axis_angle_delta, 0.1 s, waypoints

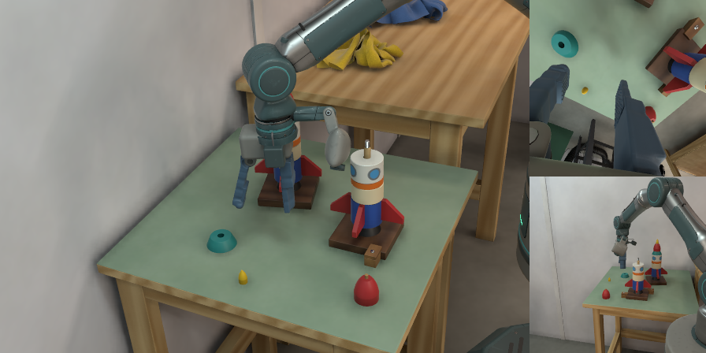R 555 381 118, -4 -1 -100, -97 -24 4, 70. Base. Camera 151 1320 823, 36 -77 -54, -92 -38 -7

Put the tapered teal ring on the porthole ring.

position: 5.6 0.0 -1.8; rotation: 0.08 -0.33 0.94 1.3
base: 0.1 -0.1 0.0
